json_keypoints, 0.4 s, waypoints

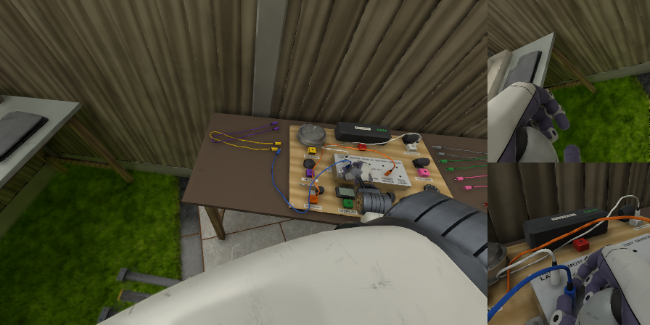R 342 -546 855, 70 0 -72, 23 -95 22, 0, tips 24 40 105, 18 61 107, 6 45 63, -10 43 56, -22 42 51. L 391 470 1136, 0 0 -100, -100 1 0, 10, tips 17 -29 107, 18 -65 108, 6 -43 74, -10 -40 66, -21 -40 59. Base. Head -22 55. Camera 117 -26 1475, 53 -22 -82, -38 -93 0
{"right": {"points": [258.1, -546.0, 940.4, 339.7, -536.3, 852.4, 344.2, -555.3, 856.7], "thumb": [24.5, 40.2, 104.8], "index": [18.3, 60.7, 107.3], "middle": [6.4, 45.2, 62.9], "ring": [-10.4, 43.4, 55.5], "little": [-22.0, 42.1, 50.9]}, "left": {"points": [390.1, 469.9, 1255.6, 375.6, 470.1, 1135.5, 405.4, 469.9, 1135.6], "thumb": [17.4, -29.0, 106.6], "index": [17.9, -64.7, 107.8], "middle": [6.2, -43.1, 74.4], "ring": [-9.7, -40.1, 65.9], "little": [-21.5, -39.5, 59.4]}, "base": [0.0, 0.0, 0.000], "head": [-0.387, 0.959]}

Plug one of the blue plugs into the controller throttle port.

{"right": {"points": [257.6, -545.1, 935.2, 337.9, -534.7, 846.1, 342.5, -553.8, 850.3], "thumb": [21.7, 59.3, 89.8], "index": [24.3, 34.7, 90.3], "middle": [6.3, 44.4, 62.7], "ring": [-10.6, 43.7, 55.2], "little": [-21.7, 42.1, 51.2]}, "left": {"points": [389.8, 468.8, 1256.5, 375.3, 469.1, 1136.5, 405.3, 468.9, 1136.6], "thumb": [17.2, -28.9, 106.6], "index": [17.4, -64.5, 107.9], "middle": [6.1, -43.2, 74.1], "ring": [-9.6, -40.2, 66.3], "little": [-21.3, -39.6, 59.5]}, "base": [0.0, 0.1, 0.000]}
